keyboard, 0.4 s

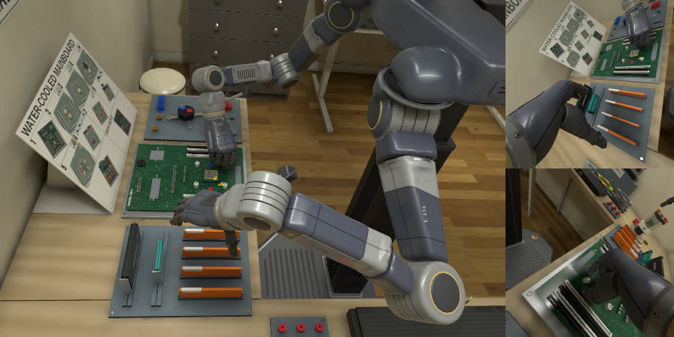R 4 798 787, 1 100 0, 39 0 -92, 14, tips 15 27 124, 15 67 125, 7 44 69, -10 42 61, -21 39 55. L -14 633 436, 0 100 0, 75 0 -66, 96, tips 15 12 123, 21 -106 124, 4 -106 125, -13 -107 122, -28 -104 102. Base. Camera 825, 8 72 69, 99 -10 0

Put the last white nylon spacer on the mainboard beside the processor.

R> r2 x11 thumb 1 10 -1 index 1 -7 -1 middle 0 -1 0 ring 0 -2 1 little 0 1 0
